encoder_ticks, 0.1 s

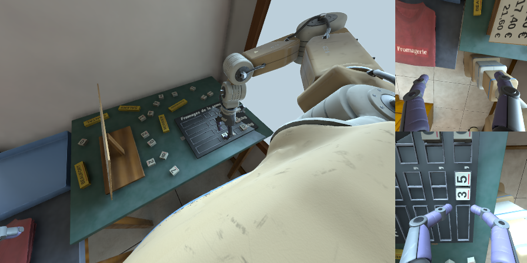R joints 101 64 -120 126 -71 -8 -16, 276 -376 921, 0 0 -100, -97 25 0, 36, tips 0 -26 145, 0 27 146. L joints -34 136 57 133 -71 33 -97, 286 291 1127, 0 0 -100, 0 -100 0, 126, tips 0 75 146, 0 -74 147. Torso joints 570. Base. Head -40 54. Camera 72 -49 1431, 45 -38 -81, -64 -77 0
3198,2775,681,3481,1244,1956,1863,36,0,-26,145,0,27,146,1658,3592,2700,3559,1241,2426,945,126,0,75,146,0,-74,147,570,0,0,2048,1592,2658

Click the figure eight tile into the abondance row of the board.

3193,2663,723,3482,1230,1985,2059,40,0,-28,146,0,28,147,1657,3592,2699,3558,1241,2426,944,126,0,75,146,0,-74,147,570,0,0,2048,1592,2658
